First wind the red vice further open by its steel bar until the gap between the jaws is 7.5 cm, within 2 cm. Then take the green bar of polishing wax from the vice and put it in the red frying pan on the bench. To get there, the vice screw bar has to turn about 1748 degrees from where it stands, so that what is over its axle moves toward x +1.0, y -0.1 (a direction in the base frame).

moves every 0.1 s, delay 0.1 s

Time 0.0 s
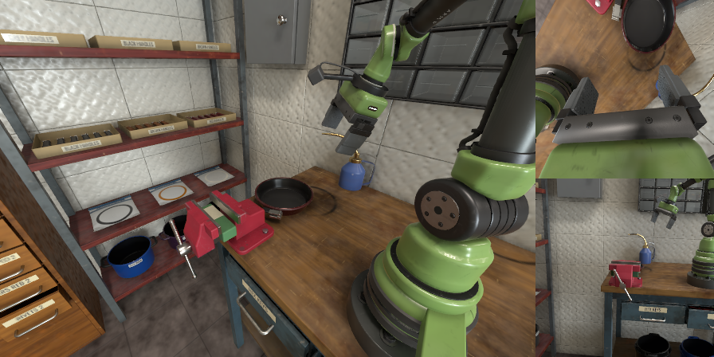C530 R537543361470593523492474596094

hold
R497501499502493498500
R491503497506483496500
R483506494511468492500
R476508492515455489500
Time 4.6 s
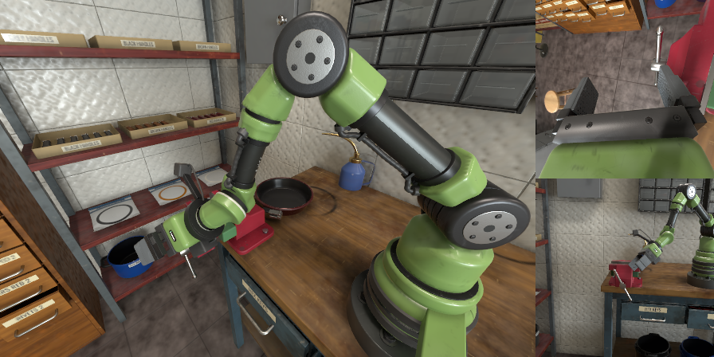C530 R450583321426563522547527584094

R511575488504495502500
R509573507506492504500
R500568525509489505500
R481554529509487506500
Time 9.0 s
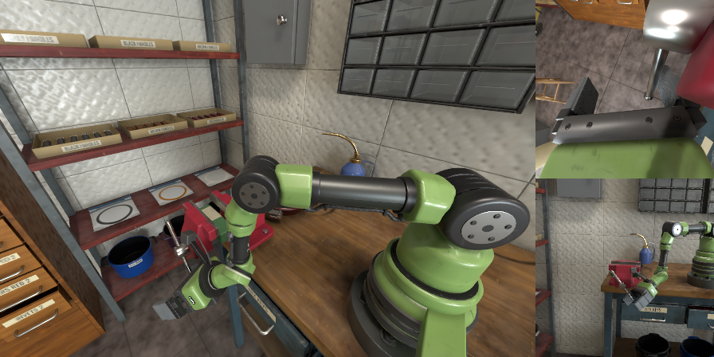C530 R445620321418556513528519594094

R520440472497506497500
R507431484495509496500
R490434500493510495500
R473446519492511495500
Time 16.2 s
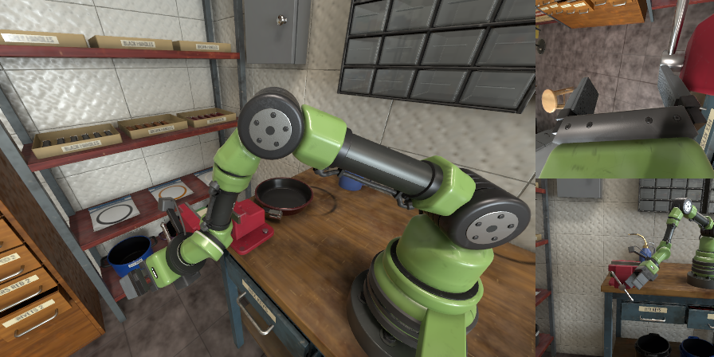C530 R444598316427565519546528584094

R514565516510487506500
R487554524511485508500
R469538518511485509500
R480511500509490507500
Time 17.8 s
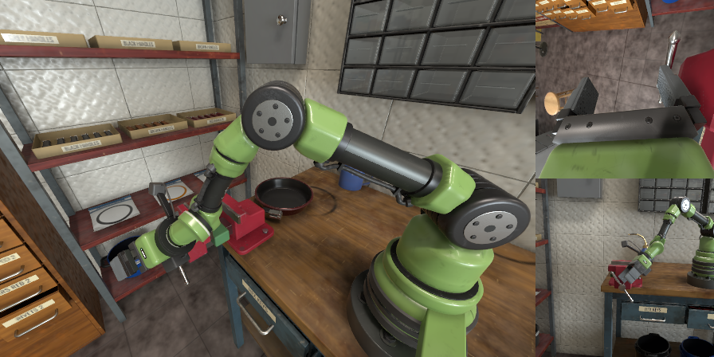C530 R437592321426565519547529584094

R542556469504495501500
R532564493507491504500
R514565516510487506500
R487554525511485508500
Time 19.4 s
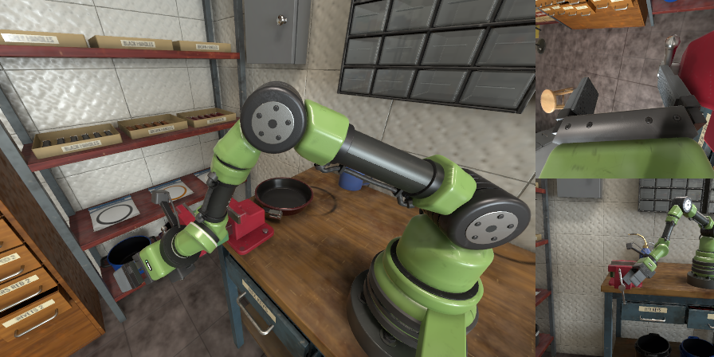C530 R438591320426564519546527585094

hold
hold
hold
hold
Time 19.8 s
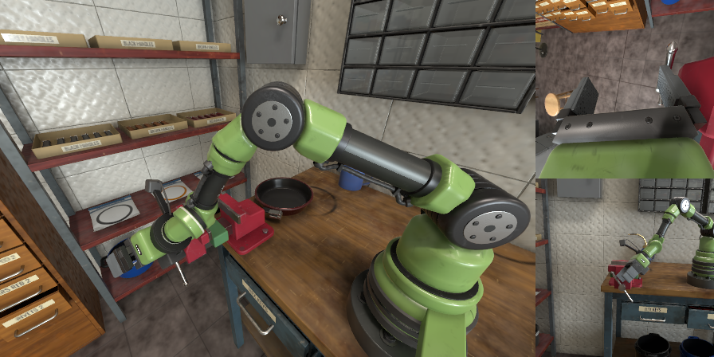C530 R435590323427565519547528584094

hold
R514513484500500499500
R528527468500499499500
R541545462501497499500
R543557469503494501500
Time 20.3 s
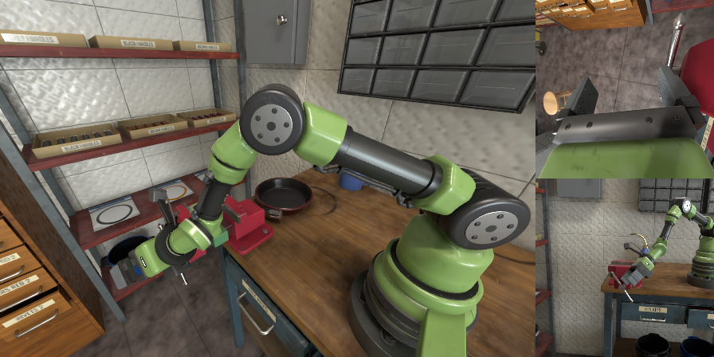C530 R439594317427565519547528584094

R532565494507490503500
R514565516510486506500
R487554524511485508500
R469538518511486509500
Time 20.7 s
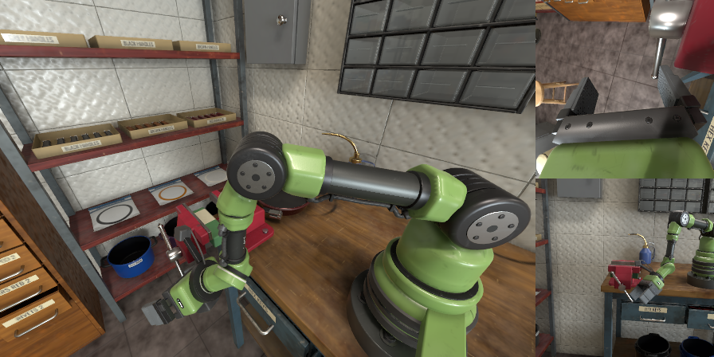C529 R451612312423561516536523590094

R480511499508490507500
R503485483505496503500
R519458473501502500500
R520440473497506497500
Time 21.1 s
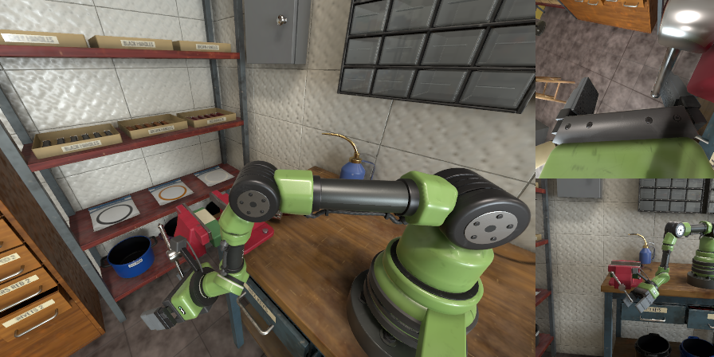C530 R443617316418555513527518595094

R506431484495509496500
R490434500493510495500
R473446519492511495500
R462457532492510496500
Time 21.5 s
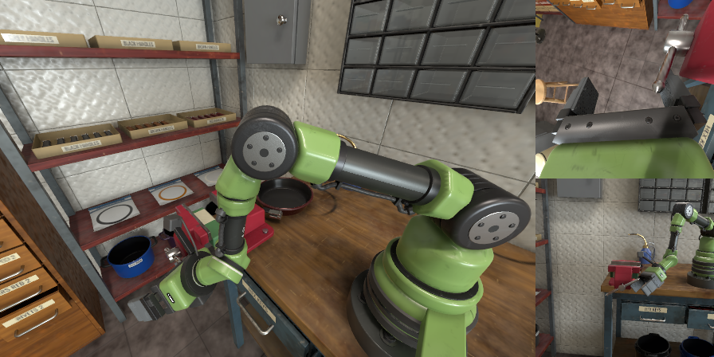C529 R448598308422560517536522591094

R462470534493509497500
R470481528495506499500
R493500502498502499500
R520523476
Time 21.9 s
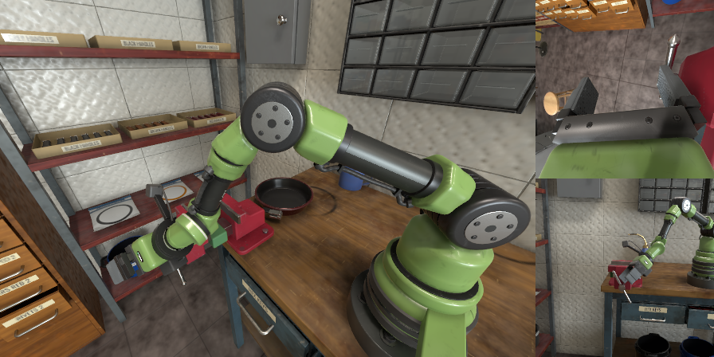C530 R435590321426565519547528584094

R537543465501497499500
R543556469504494501500
R532564494507490504500
R514565516510487506500
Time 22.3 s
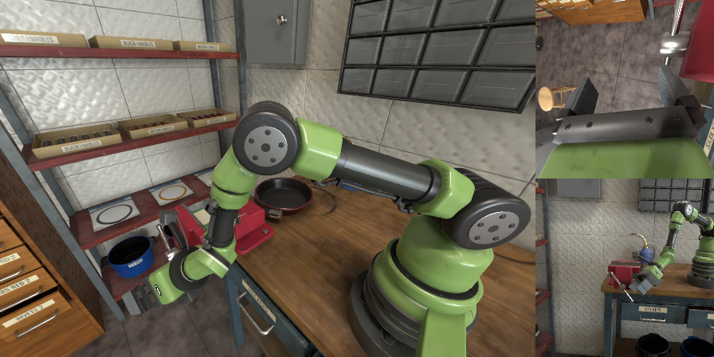C529 R448602309426565518543526586094

R487554524511485508500
R469538518511485509500
R480511500508490507500
R503485483505496503500
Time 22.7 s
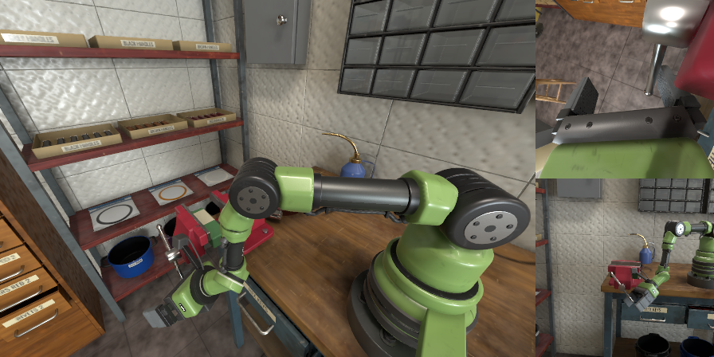C530 R442620318419557513529519594094

R518458473501502500500
R520440473497506497500
R506431484495509496500
R490434500493510495500
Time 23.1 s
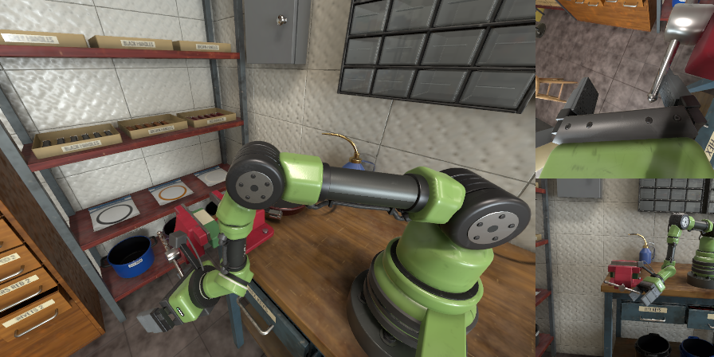C529 R449607308419557514530519593094

R473446518492511495500
R463457532492510496500
R462469534493509497500
R468478530495505499500
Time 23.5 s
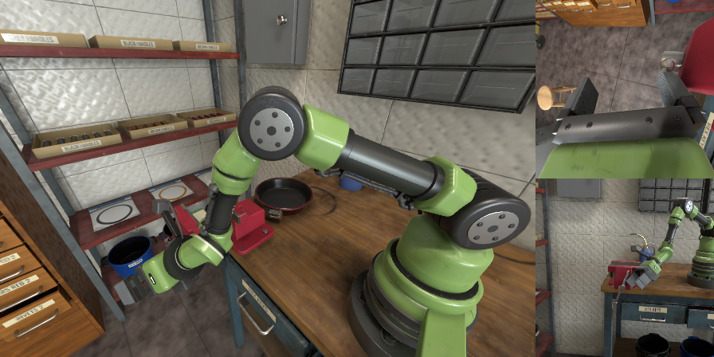C530 R440594316426564519544526586094

R482485516497500498500
R499494501496496495500
R510496490496491493500
R518496483496489490500
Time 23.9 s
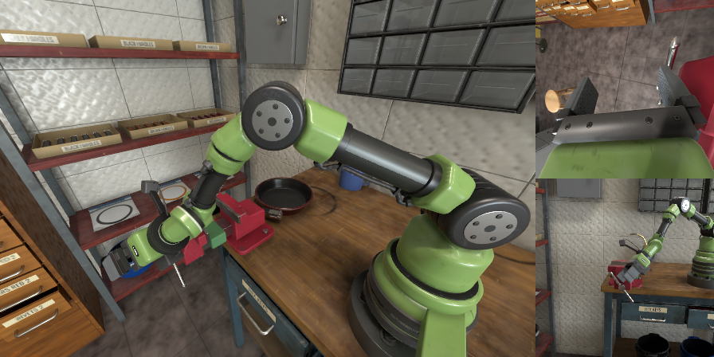C530 R434589321428567516545529585094

R524496479495490488500
R529496476493494485500
R536495477490504483500
R541495479487513482461
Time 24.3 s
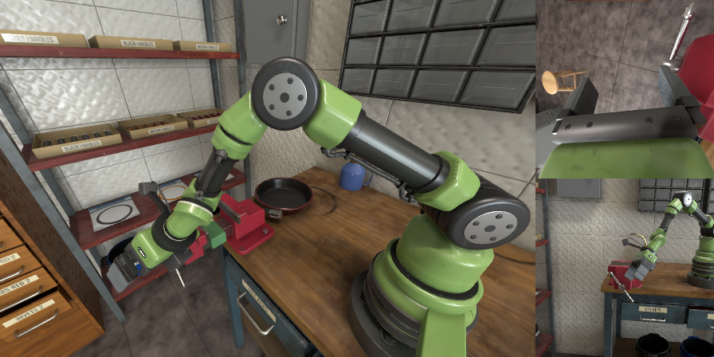C530 R442588314436576504540529587094

R537496485488517485500
R528498492491516489500
R520499498495514492500
R516500500497512494500
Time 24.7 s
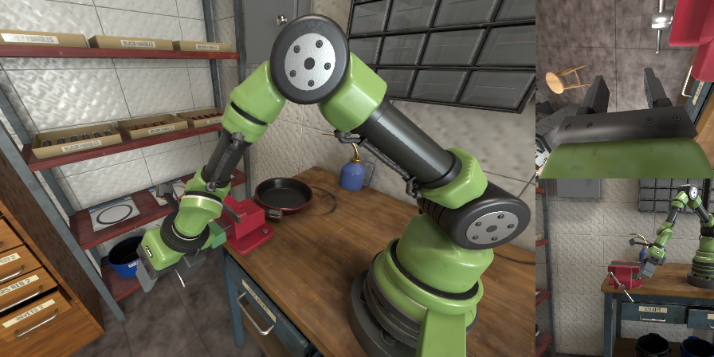C530 R452587310449586504558531575055

R515500501498511495500
R515500501498511495500
R515500501498511496500
R519500505499513495500
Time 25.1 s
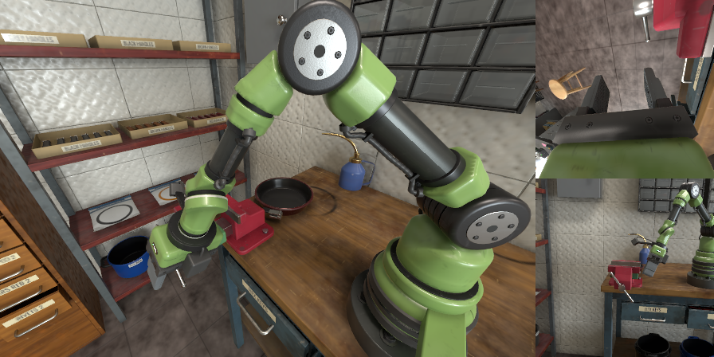C530 R457587310455589507568529567055

R526500512503515493500
R531500518508514492500
R532500522512509492500
R529500523515503493500
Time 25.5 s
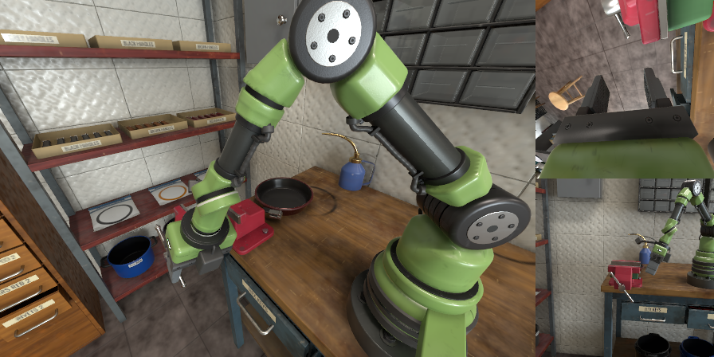C530 R465587314463592516579522557055

R526500522517498494500
R523501522517496496500
R521503523516495498500
R516507524514495499500
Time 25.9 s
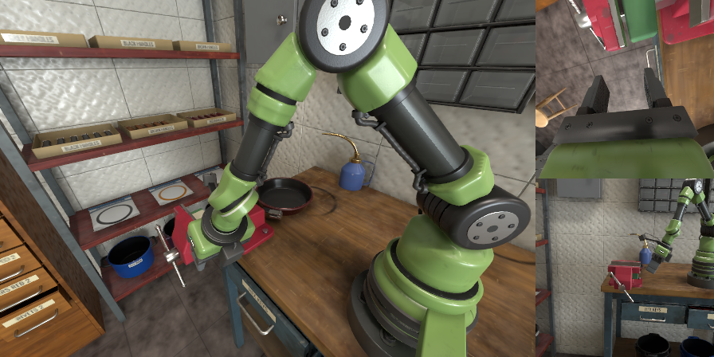C530 R473587321469590531579507560055

R509512524512495501500
R503514520509495503500
R498514516506495504500
R497510510504496504500
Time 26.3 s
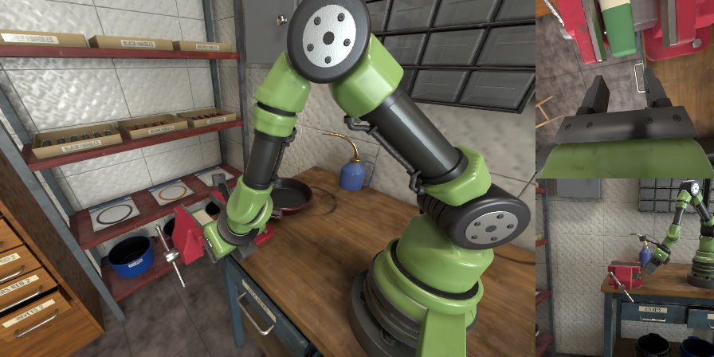C530 R476590328466585541576500565055

R497506506
hold
R499501501
hold
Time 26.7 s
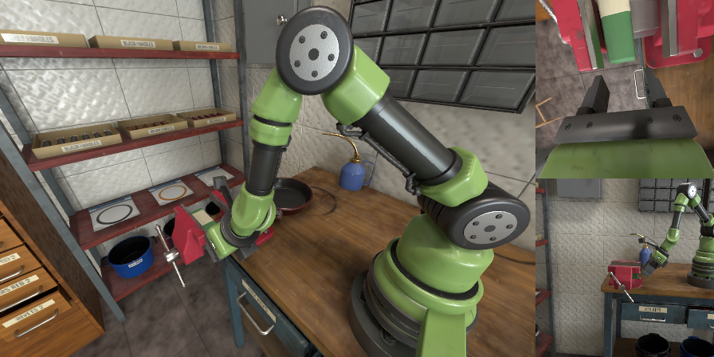C530 R475592330463583542575500567055

hold
R496509505501500502500
R492517510503499503500
R489524514504499504500
R488524515504499503500
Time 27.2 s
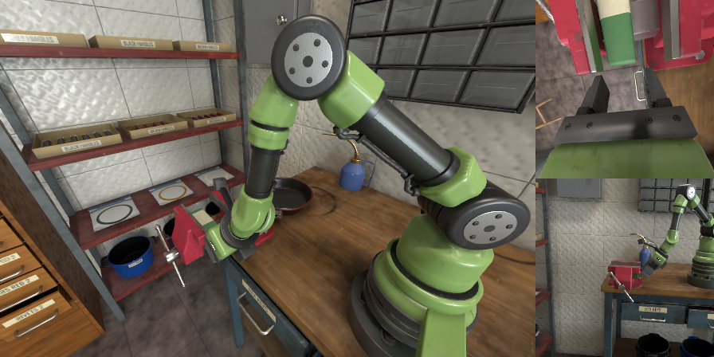C530 R474594331461582543574500567055

R490519512503500503500
R493513509
R496507505
hold
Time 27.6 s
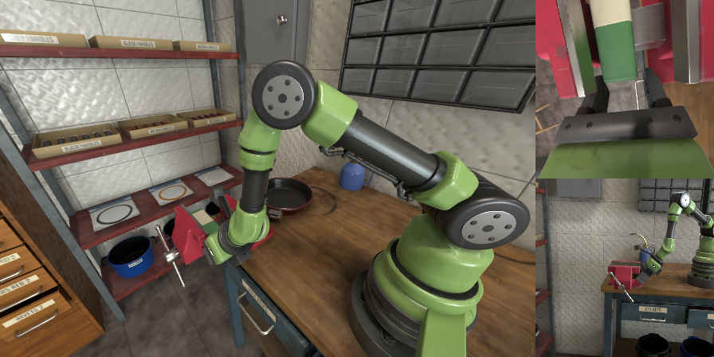C530 R471601335459579545574500567055

R499501501
hold
R499500500500500500478
hold
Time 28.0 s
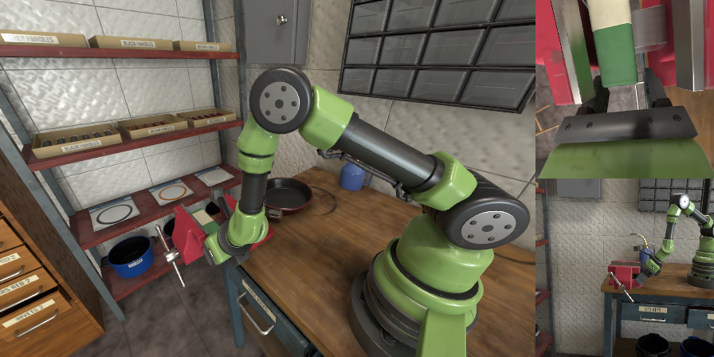C530 R471601336458579546574500567055

hold
hold
R501500500
R503500502
R506500505
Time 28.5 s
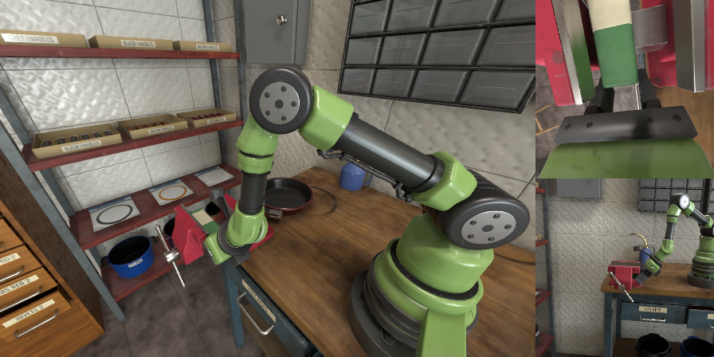C530 R470601336458579546574500567038

R507500507
R507500506
R505500504
hold
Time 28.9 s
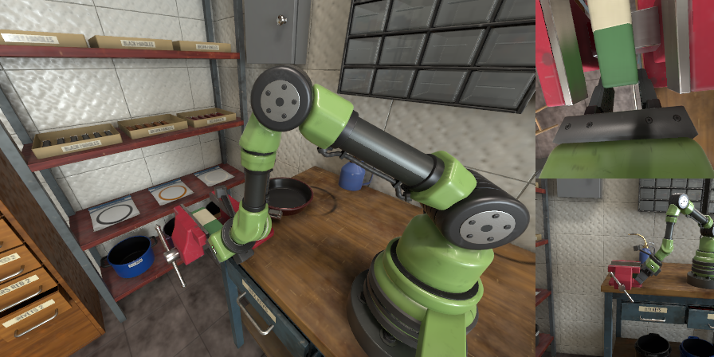C530 R472601337458579546574500567038

hold
hold
hold
R500500500500500500510
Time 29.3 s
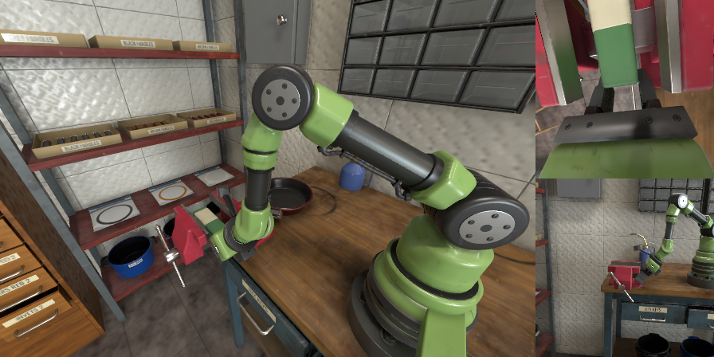C530 R473601338458579546574500567038

R500500500500500500504
R499495501499500499500
R497487503497500497500
R494480506496500495500
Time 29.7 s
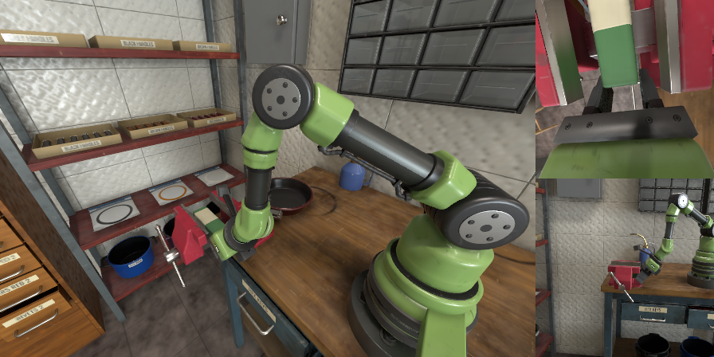C530 R473601338459579545574500567042

R491479510494500494500
R490481511494500494500
R489485512494500495500
R489489511495500496500
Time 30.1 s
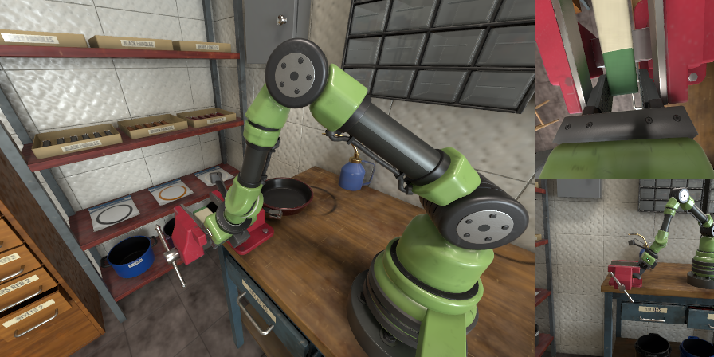C530 R471595341464584541574499567042

R489492510495500497500
R489495509496500497500
R489497510
R489499511498499498500
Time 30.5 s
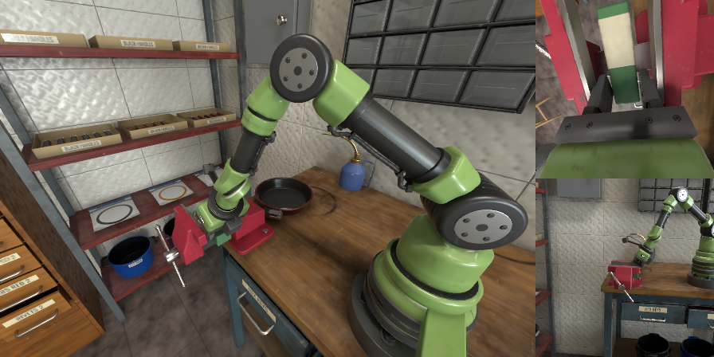C530 R467592344467587537574500567042

R488501512498499498500
R488504513498500498500
R488506513498500499500
R490506510
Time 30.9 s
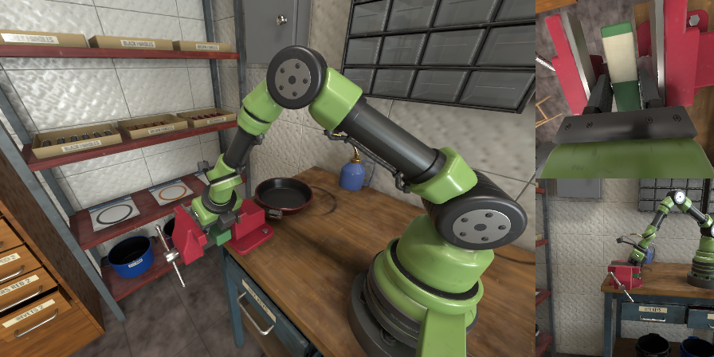C530 R464593348469589535574500567042

R493505507
R497503504500500500491
R499501502
hold
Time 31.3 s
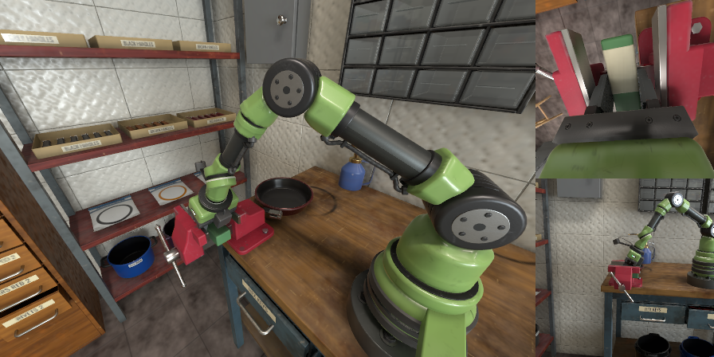C530 R462594350469589534574500567038

hold
R500501500500500500494
hold
R500495500
R500485500
R500470500
R500456500
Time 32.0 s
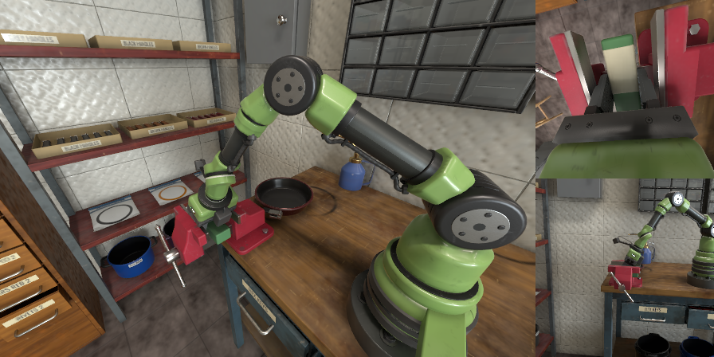C530 R462592350469589534574500567038

R502447502
R506444506
R517452517500505500500
R532468532500514500500
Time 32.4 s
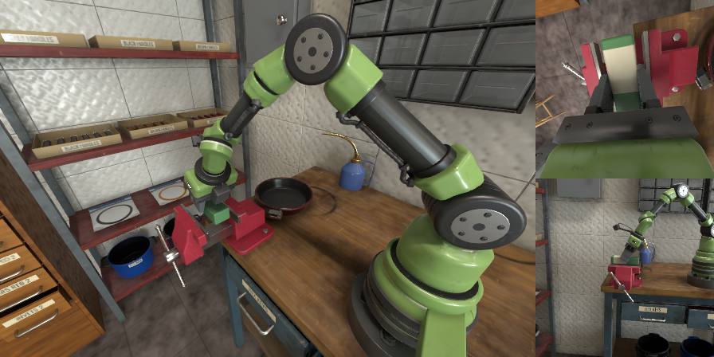C530 R463576351469589534574500567038

R545485546500523500500
R554498555500527500500
R559505559500528500500
R561508560500528499500
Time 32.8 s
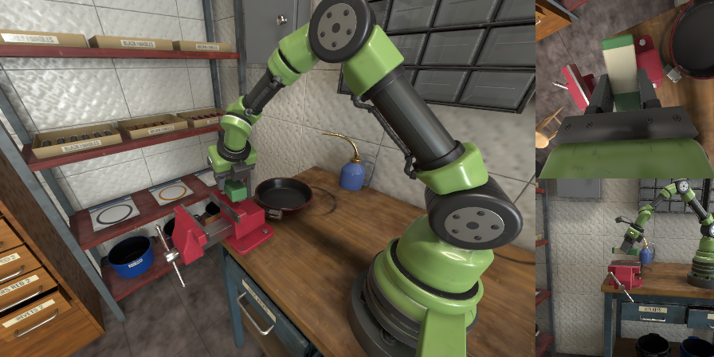C530 R476571365477589539587501549038

R562509561500529499500
R562510561500529499500
R561512560501530500500
R560516558501532500500
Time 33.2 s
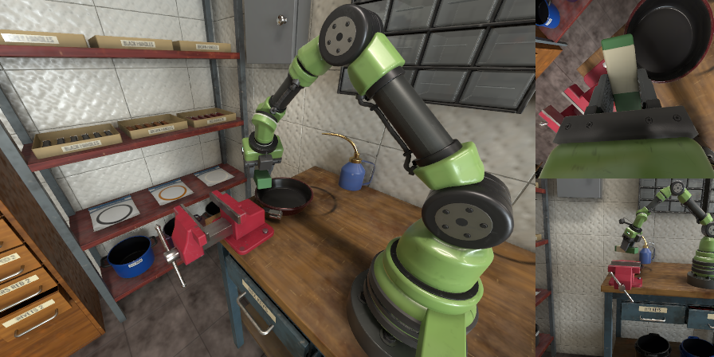C530 R495574383490589544598500521038

R553526551501529500500
R543538541
R529545528
R517545517500504499500
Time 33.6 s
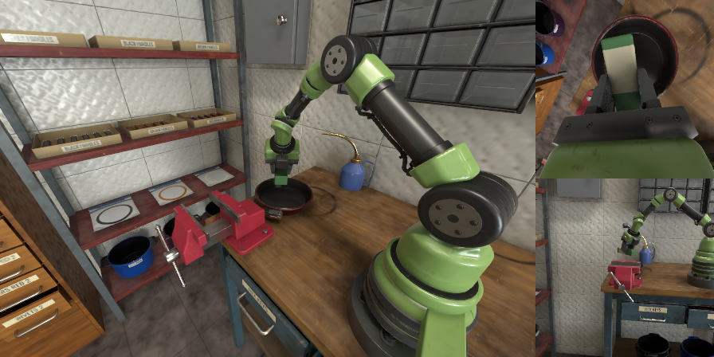C530 R511582398503589545600500493038

R508535508
R503522503
hold
hold
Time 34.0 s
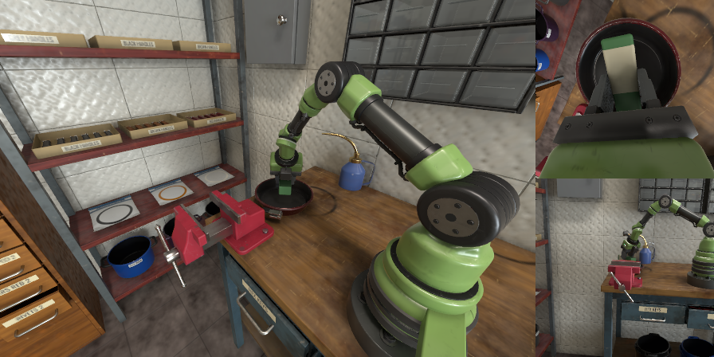C530 R514593401504589545600500491038

hold
hold
hold
R499509499
R498519499
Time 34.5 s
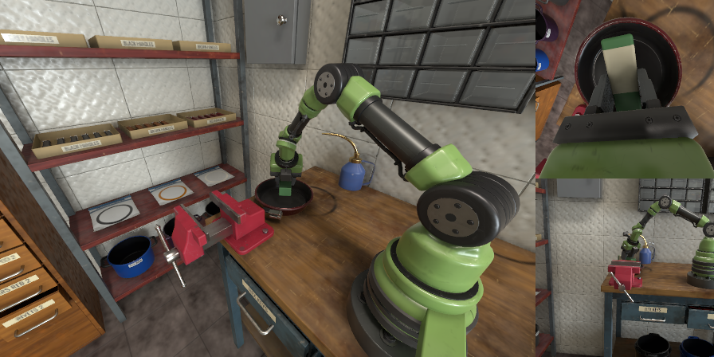C530 R514593401504589545600500491038

R496529498
R496533498
R497531498
R498526498
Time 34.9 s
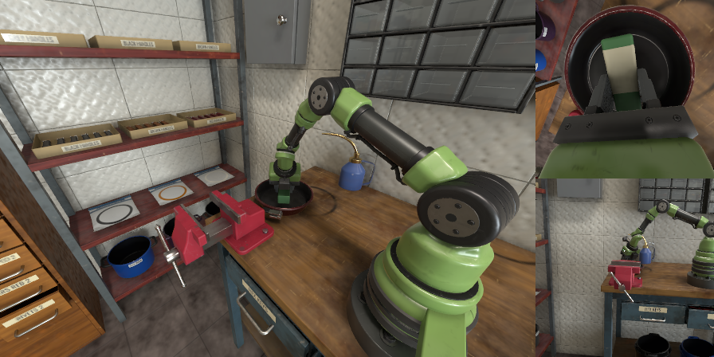C530 R513602401505589545600500491038

R499518499
R499512500
R500506500
R500503500500500500525
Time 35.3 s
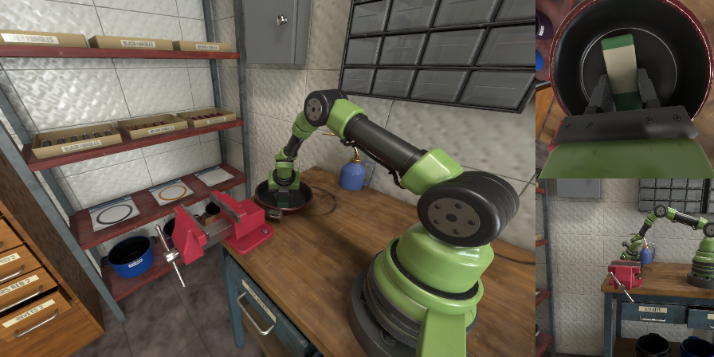C530 R512608401504589545600500491038

hold
R501502499500500500500
hold
R500499499
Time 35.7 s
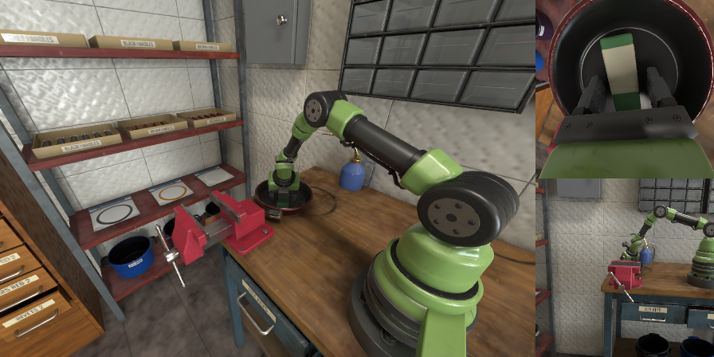C530 R513609401504589545600500491063

R500490497
R500478495
R499461491
R499447488500500500531
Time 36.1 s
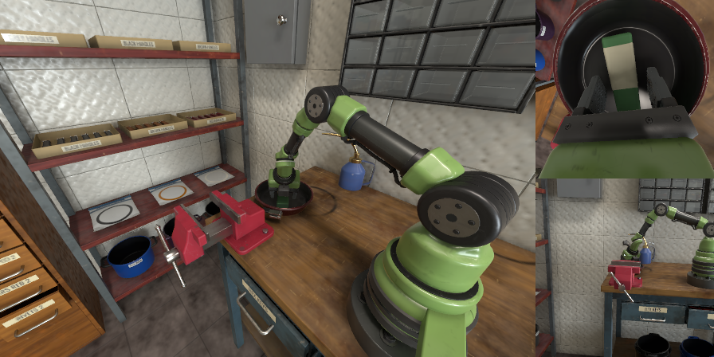C530 R513605400504589546600500491063

R499440486
R499441485
R499452487
R499464490
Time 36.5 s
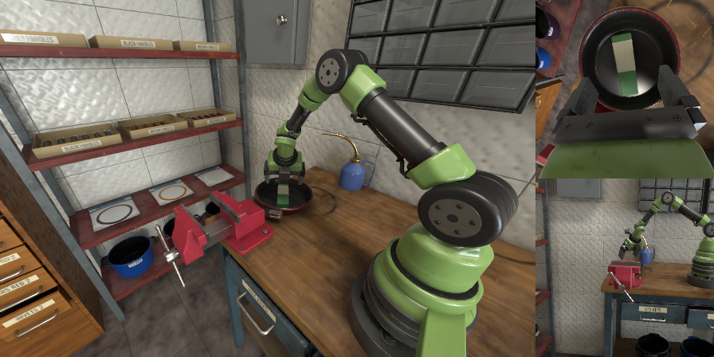C530 R512587396504589546600500491094

R500479494
hold
hold
hold
